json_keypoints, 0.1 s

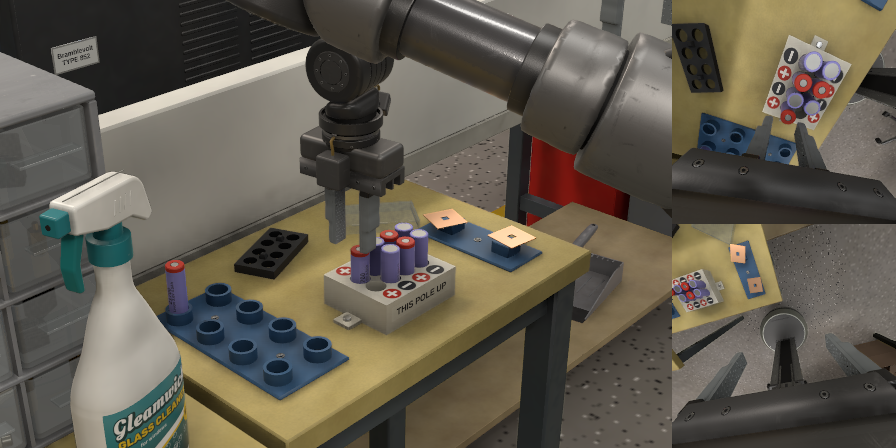R 376 -88 309, 0 0 -100, 0 -100 0, 110. L 522 230 100, 0 0 -100, -98 -19 0, 32. Camera -281 972 681, 66 -59 -46, -67 -74 -2
{"right": {"points": [376.0, -88.5, 429.4, 376.0, -23.4, 309.5, 376.0, -153.4, 309.4]}, "left": {"points": [522.1, 229.8, 219.7, 496.4, 224.8, 99.7, 547.3, 234.8, 99.6]}}

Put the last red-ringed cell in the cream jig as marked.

{"right": {"points": [376.4, -88.0, 429.4, 376.4, -22.9, 309.4, 376.2, -152.9, 309.3]}, "left": {"points": [537.8, 253.7, 220.5, 512.3, 247.8, 100.6, 562.8, 259.6, 100.4]}}
